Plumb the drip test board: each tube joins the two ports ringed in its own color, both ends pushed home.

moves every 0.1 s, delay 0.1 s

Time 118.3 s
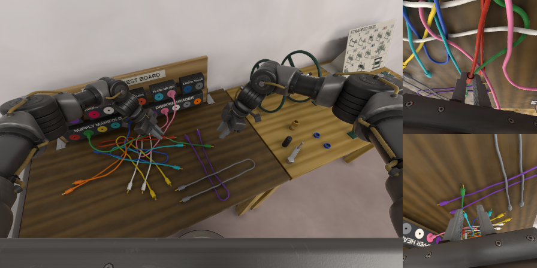C555 R519648356458591493516500401028e594569323 L452661366548587491521499598014e397578320 E500554

L479444499499496500500e469467493
L477449494499492499500
L476463487500486499500
L476479481500482498500
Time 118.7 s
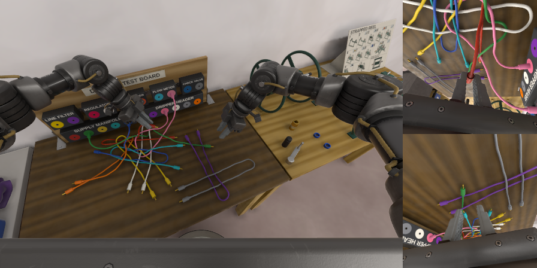C555 R519649356458591493516500401028e594570323 L444642365549587495511500599014e382568314 E500554

L477493478500480498500
L479499477500480498500
L481501478500479499500
L481501477500479499500
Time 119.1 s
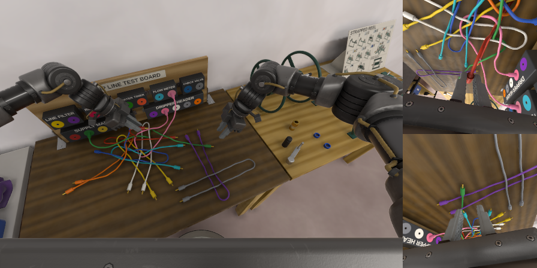C555 R519649356458591493516500401028e595570324 L437640358550586507487500599014e370570304 E500554

L480501477500479498500
L479501477500479498500
L479501477500479499500
L480501477501480499500
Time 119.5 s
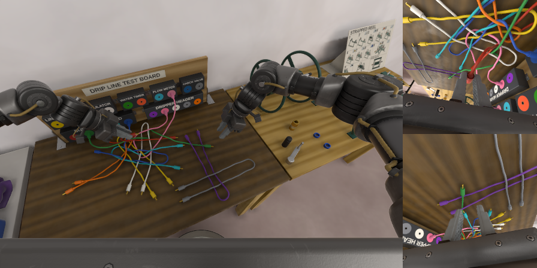C555 R519649356458591493516500401028e594570324 L429641349548585521460500592014e358572289 E500554

L480502477501480499500
L480502478501479499500
L478501479500479499500
L476502482501479499500
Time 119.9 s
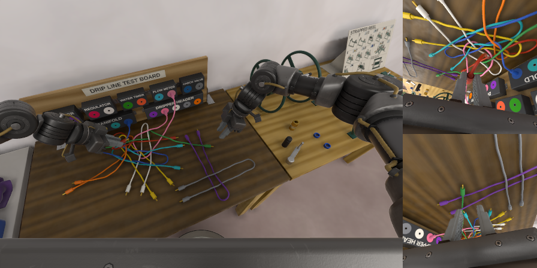C555 R519649356458591493516500401028e594570323 L420642340541584536434500575014e348571272 E500554

L473504488501479499500
L471505494501479499500
L468506500501479499500
L465507505501479500500
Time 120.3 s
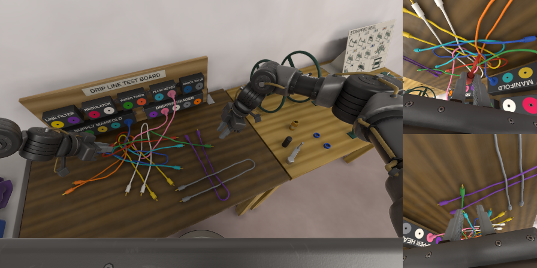C555 R519649356458591493516500401028e594570324 L411643337532583546418500557014e345568264 E500554

L463509508501479500500
L462508509501479500500
L462508509501479500500
L462508509501480500500
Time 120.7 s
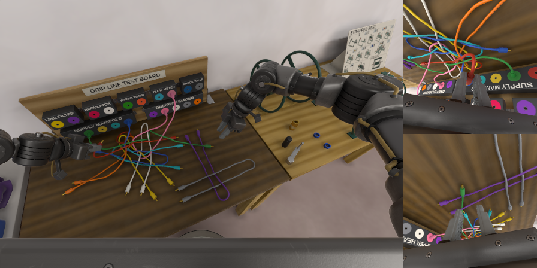C555 R519649356458591493516500401028e594570323 L397646340519582554405500532014e343567259 E500554

L462508510502479500500
L462508509502479500500
L462508509502479501500
L461508509501479501500e501501504
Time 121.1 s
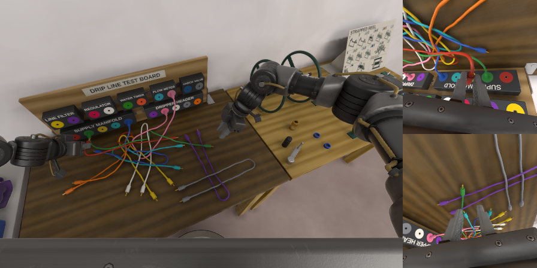C555 R519649356458591493516500401028e594570323 L382649344503580559400501504014e343567257 E500554

L463509509501480501500e502502507
L463509509501480501500
L462513511501479501500
L462517513501480501500
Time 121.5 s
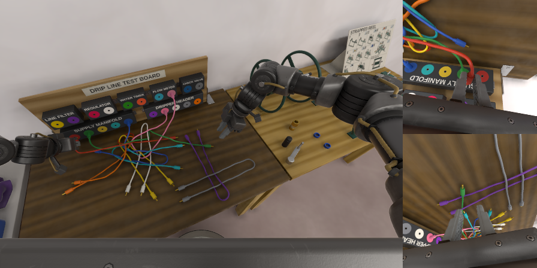C555 R519649356458591493516500401028e594570323 L366654349484579559403500474014e344569260 E500554

L471523515501487501500
L482526515500494501500
L492524512
L496517508
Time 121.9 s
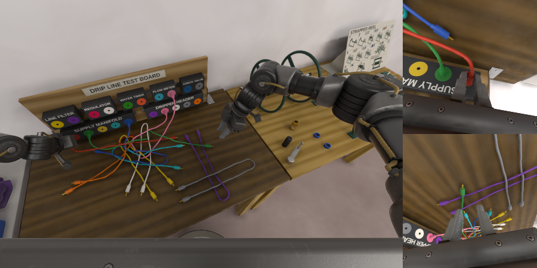C555 R519649356458591493516500401028e594570323 L358662354477579557408500462014e346574264 E500554

L498508504
hold
L500500500
hold
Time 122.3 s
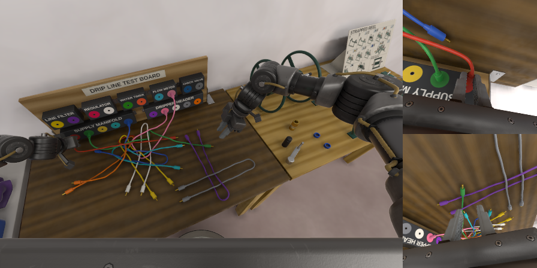C555 R519649356458591493516500401028e594570324 L357665356477579557407500462014e348577266 E500554

hold
L500500500496500498500
L500500500492500496500
L500499501488500495500
L500499501488500496500
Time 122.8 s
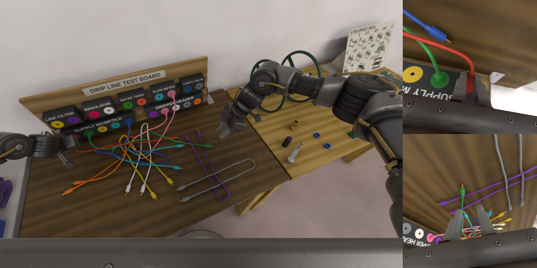C555 R519649356458591493516500401028e594570324 L357665356479583552407501462014e349577269 E500554

L499499502492500497500
L498500503496500499500
L497500504
L497500506
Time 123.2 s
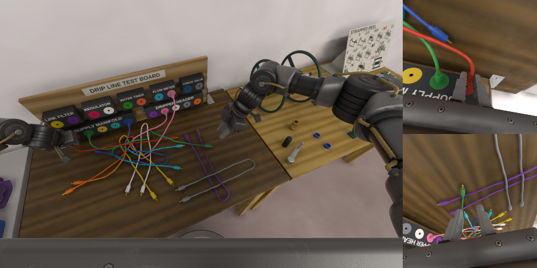C555 R519649356458591493516500401028e594570323 L357665357482588543407500462014e350577273 E500554

L496500508
L496500509
L496499507
hold
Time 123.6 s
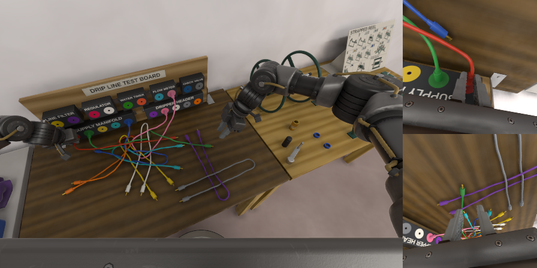C555 R519648356458591493516500401028e594570324 L356665359483589543407500462014e351577275 E500554

hold
hold
hold
L497500506502500501500
L495500510
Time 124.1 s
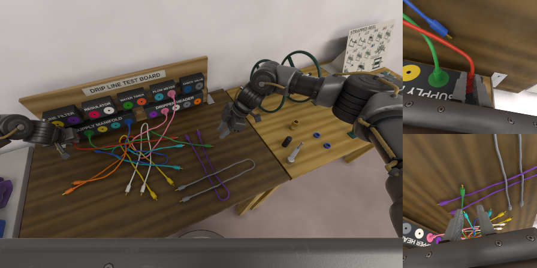C555 R519648356458591493516500401028e594570324 L356665360483589543407500462014e351578275 E500554

L494500513503500501500
L493500515
L493500515504499502500
R499502502 L494500515
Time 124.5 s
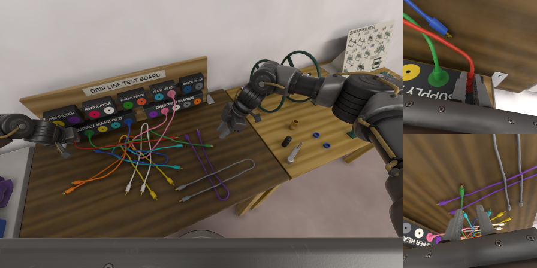C554 R519648357458591494516501401028e594570325 L355665362483589543407500463014e352578277 E500554

hold
hold
hold
L496500509
L498500504
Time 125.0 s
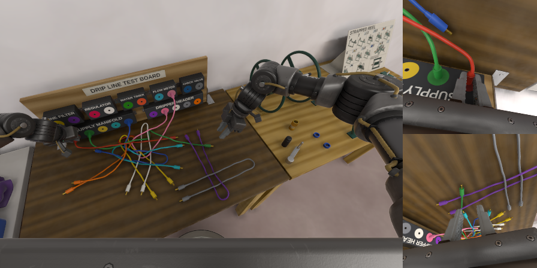C554 R519648357458591494516500401028e594570325 L355665363482588543407500462014e352579278 E500554

L501500500
R499501502 L501500498
hold
hold
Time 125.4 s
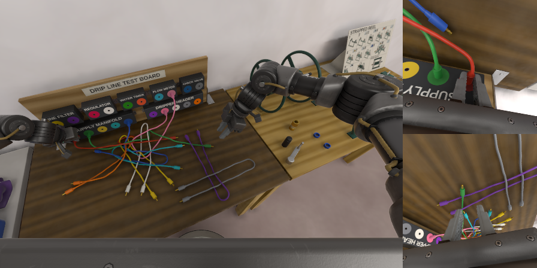C555 R520649356458591493516500401028e595570323 L356665361481587545408500462014e352578274 E500554

hold
L501500499500500500514
hold
hold
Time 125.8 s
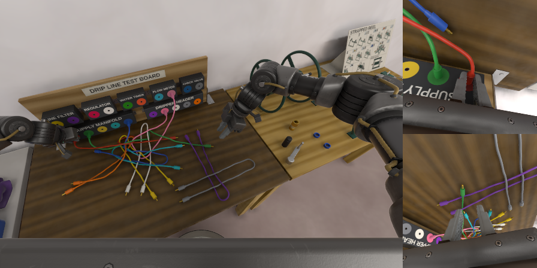C555 R519649356458591493516500401028e594570323 L355665361481587546408500462014e352578275 E500554

hold
L502495496
L505487490
L511478477500501500500
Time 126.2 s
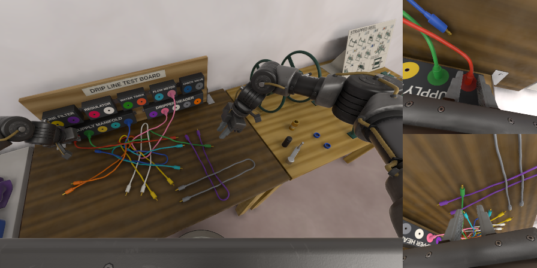C555 R519649356458591493516500401028e594570323 L356664360481587546408500462028e351577273 E500554

L517473464e484477475
R500499499 L527474461500505500500e485477475
L538479470499512500500
L545487486499519499500
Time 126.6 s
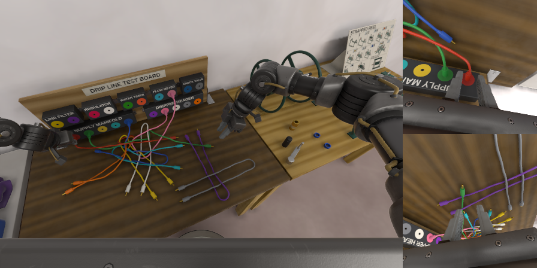C555 R519649356458591493516500401028e594570324 L362656350482587546407500464028e346571266 E500554

L546493499499522499500
L543496506499522499500
L543496508499522500500
L543496508499522500500
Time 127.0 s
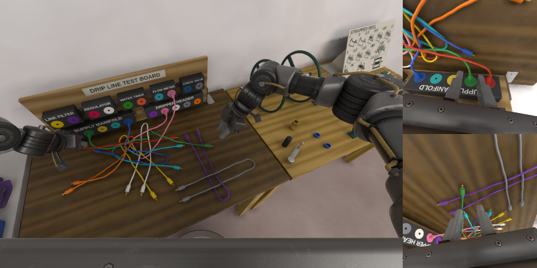C555 R519648356458591493516500401028e594570323 L378652346495587548401500489028e346570266 E500554

L543496507499522500500
L543496507499522500500
L543496507499522500500
L543496508499522500500e511505522
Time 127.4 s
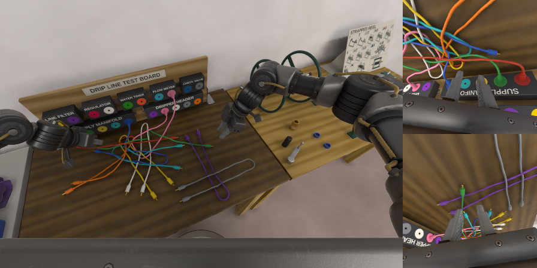C555 R519648356458591493516500401028e594570324 L397650349510588546402500522028e349573273 E500554

L542496508499522500500e512503524
L541496507499521500500
L542496506499521500500
L542496506499521500500
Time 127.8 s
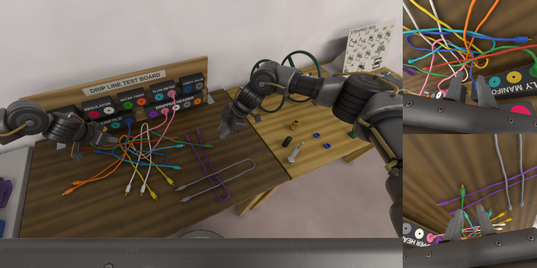C555 R519649356458591493516500401028e594570324 L411649352521588542411500546028e353574280 E500554

L542497507500522500500
L541497507500522500500
L542497506499522501500
L542496506499522501500
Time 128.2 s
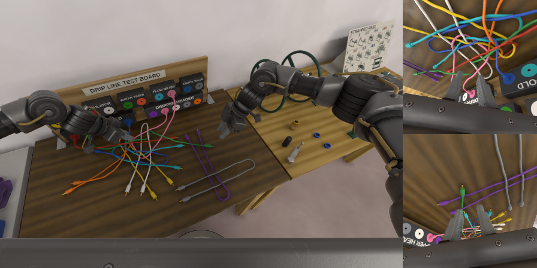C555 R519648356458591493516500401028e594570324 L427648354532589533428500569028e360577290 E500554

L542496506499522501500
L541496506500522500500
L541496506500521500500e529496530
L542498506500521500500
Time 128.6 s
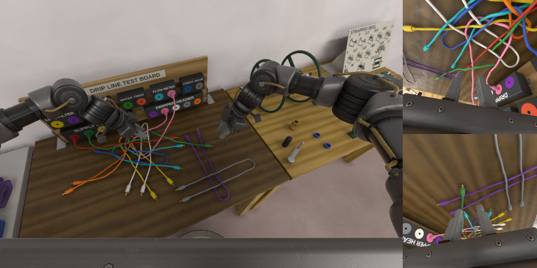C555 R519648356458591493516500401028e594570323 L445646357540589521454500589028e373577304 E500554

L543501506500522501500
L542513506500519501500
L539529506500515501500
L532541504500510500500
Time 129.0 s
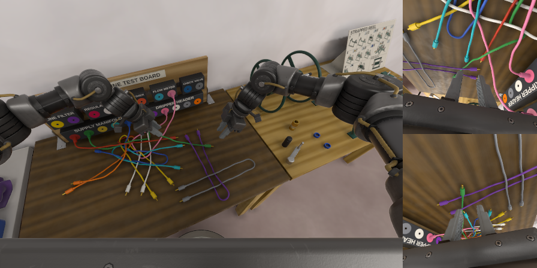C555 R519649356458591493516500401028e594570324 L459647359543590510477500597028e383577312 E500554

L521542502500505500500
L512534502
L506524501
L504514500
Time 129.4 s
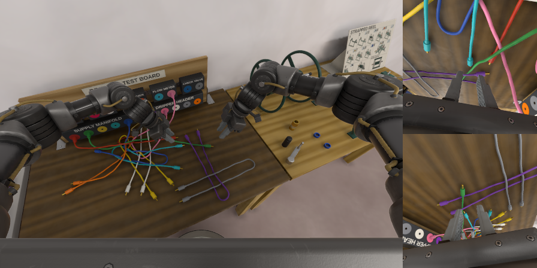C555 R519649356458591493516500401028e594570323 L469663360544590506486500599028e395586316 E500554

hold
L501501500
hold
hold
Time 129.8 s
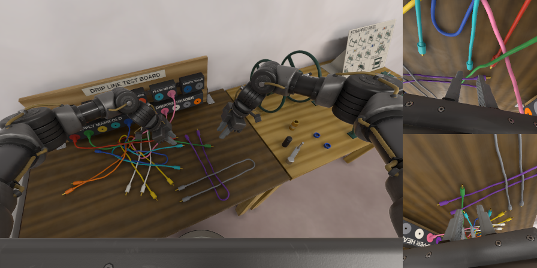C555 R519649356458591493516500401028e594570324 L470666360543590506486500599028e396587316 E500554

L501504500499497503494
L503509500499494506500
L507516500498491510500
L508520500497489512500
L508524500497490510500
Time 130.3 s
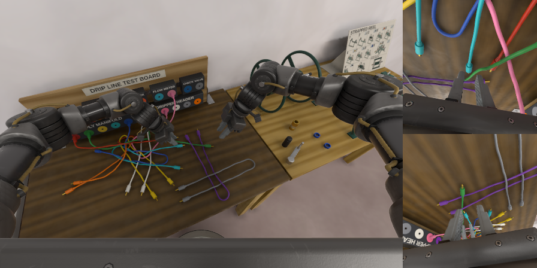C555 R519649356458591493516500401028e594570324 L471670360535593508478500597022e403589318 E500554

L505524500498493507500
L502522499
L502516500
L501509501
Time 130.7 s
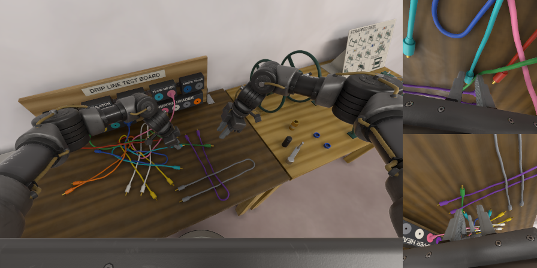C555 R519649356458591493516500401028e594570324 L473678360526596508470500595022e410592318 E500554

hold
L501505500500500500478
hold
hold
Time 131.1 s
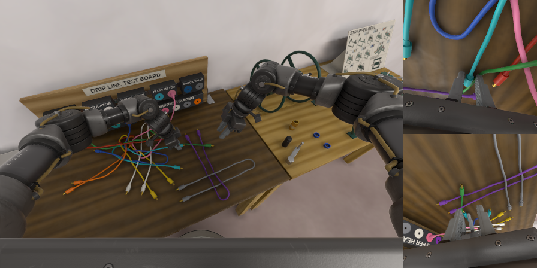C554 R519648357458591493516500401028e594570324 L473679361526596509469499595019e410592319 E500554

hold
hold
hold
hold
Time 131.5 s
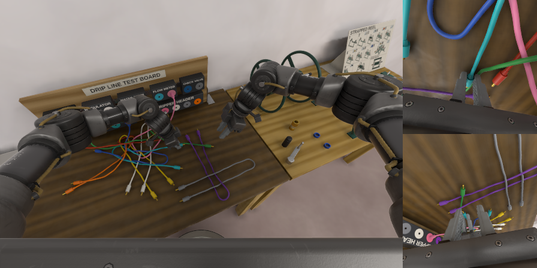C555 R519648356458591493516500401028e594570324 L473679361525596510469499595014e410592319 E500554

L495496496
L488485494
L481467493e473480500
L478451493
L477443493
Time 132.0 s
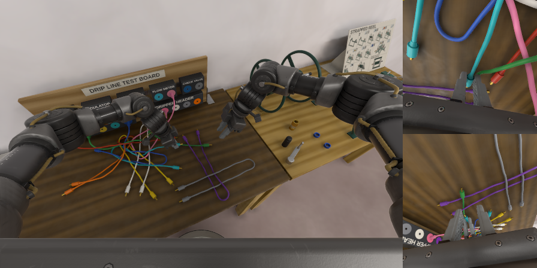C555 R519649356458591493516500401028e594570323 L469673359526596509469500595014e404590318 E500554

L478443494500498500500
L474444498500495499500e469460499
L469447500500491498500e467461495
L462453504500486497500e463465488
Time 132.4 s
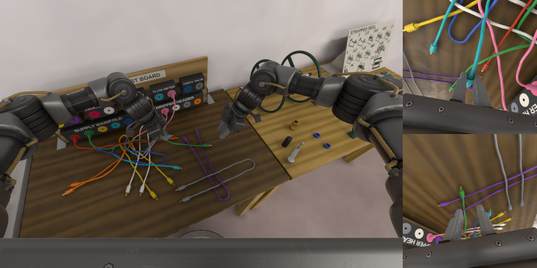C555 R519649356458591493516500401028e594570324 L461652357526596510467499594014e392577318 E500554

L458459506501482497500e462467483
L456466507502480497500e463471480
L458471507502480497500
L461478507502479497500
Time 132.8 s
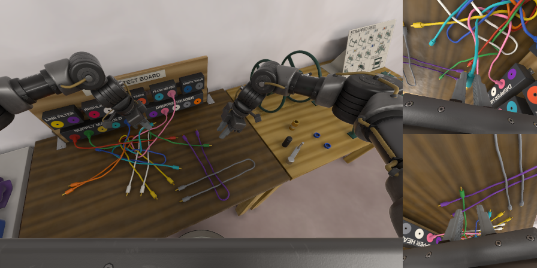C555 R519648356458591493516500401028e594570324 L445636359527595517447500585014e378564312 E500554

L464484508502479497500
L469492507502479498500
L472499505502479499500
L476505504502479499500
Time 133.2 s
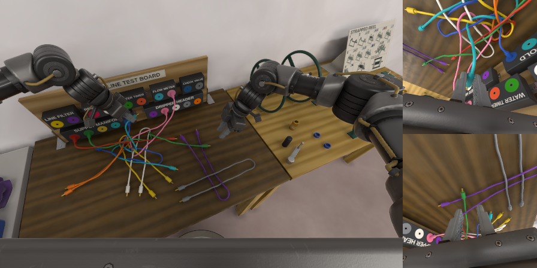C555 R519648356458591493516500401028e594569323 L431629362525593527426501567014e368561304 E500554

L478510504502479500500
L479512504502479500500
L479512504502479500500
L479512504502479500500
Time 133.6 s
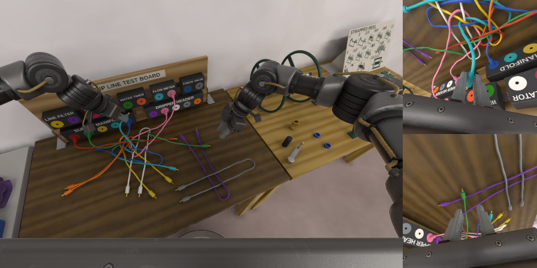C555 R519648356458591493516500401028e594569324 L422633364517592535410500544014e365563300 E500554

L479512503502480500500
L479512503502479500500
L479512503502479500500
L479512503502479500500e500503499
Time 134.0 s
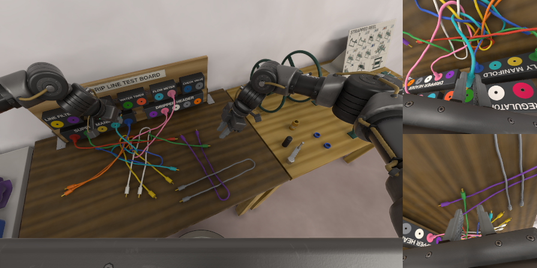C555 R519648356458591493516500401028e594569324 L414638366506591542401500514014e363567298 E500554

L479513503502479501500
L479515504502479501500
L481520504502480501500
L483532507501481500500
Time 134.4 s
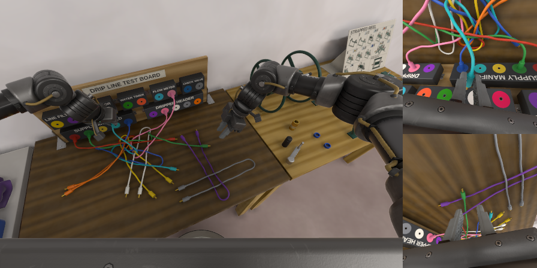C555 R519648356458591493516500401028e594570324 L406643367495590544401500489014e364569298 E500554

L486542509501483500500
L490545510500486500500
L494539510501491501500
L496528509
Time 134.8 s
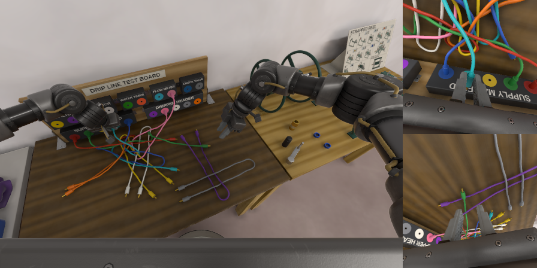C555 R519648356458591493516500401028e594570324 L401657370485589542406500466014e368577300 E500554

L497518506500499500500
L499508503
L500503501
hold
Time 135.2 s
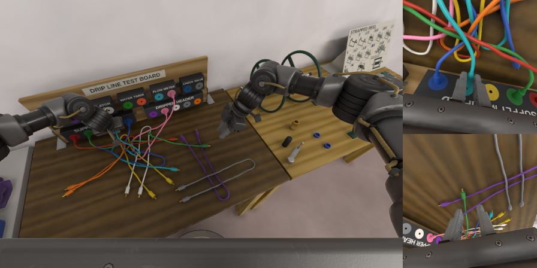C555 R519648356458591493516500401028e594570324 L399665373483589542407500462014e371581301 E500554

hold
L501501500496500498500
L501502500491500496500
L501501500487500495500
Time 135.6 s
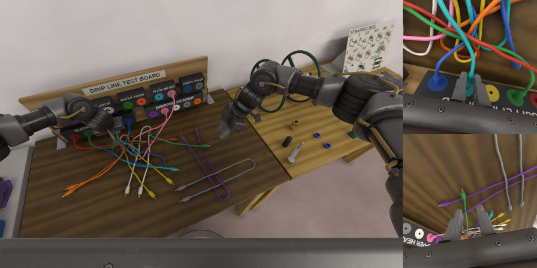C555 R519648356458591493516500401028e594570324 L400666373484591539407500462014e373581303 E500554

L500501501487500495500
L500500502491500496500
L499500503
L498499505
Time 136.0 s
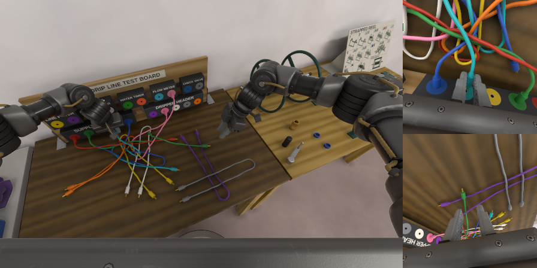C555 R519649356458591493516500401028e594570323 L400666374490596526407500462014e376580306 E500554

L497499506
L496500508
L496500509
hold
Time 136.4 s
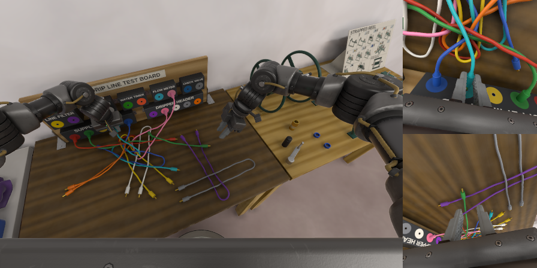C554 R519648357458591493516500401028e594570324 L399666376490596525407500462014e378579308 E500554

L496501508
hold
hold
hold
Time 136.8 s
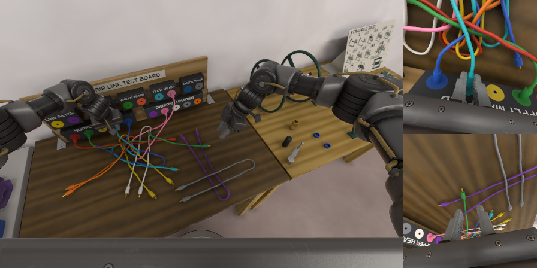C555 R519648356458591493516500401028e594570324 L398666377490596525407500462014e379579309 E500554

L498501502505500502500
L498501502509500504500
L498500502511500505500
L499499502510500504500
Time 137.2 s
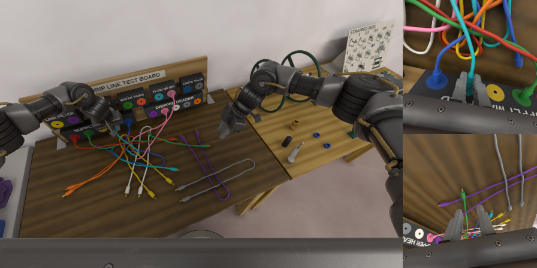C555 R519648356458591493516500401028e594570324 L398666377488595530407500462014e376580306 E500554

L499499502508500503500
hold
hold
hold
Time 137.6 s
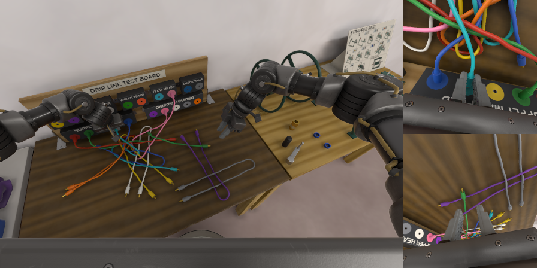C555 R519648356458591493516500401028e594570324 L398666377485591539407500463014e374581304 E500554

hold
L497499506501500501500
L495499510502500501500
L493499514503500501500
L492499517504499502500
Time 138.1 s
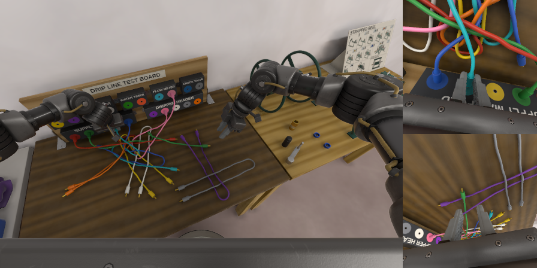C554 R519648357458591493516500401028e594570324 L398666378485591538407500463014e374582305 E500554

L492500516
hold
hold
L497500505
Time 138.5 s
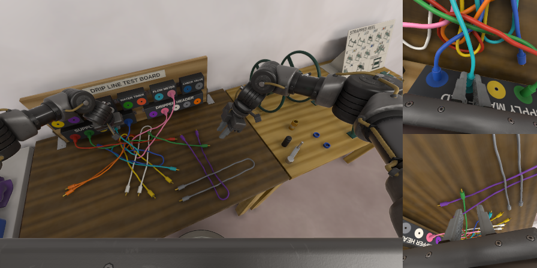C554 R519648357458591494516501401028e594570325 L397666380484591539407499463014e375582306 E500554

L500500499
L500500498
hold
hold
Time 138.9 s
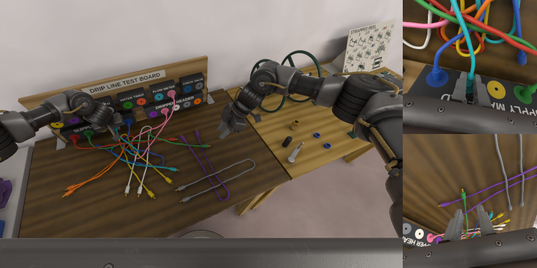C555 R519649356458591493516500401028e595569323 L398666378483590541408500462014e374582303 E500554

hold
L501500499
L500500500
hold
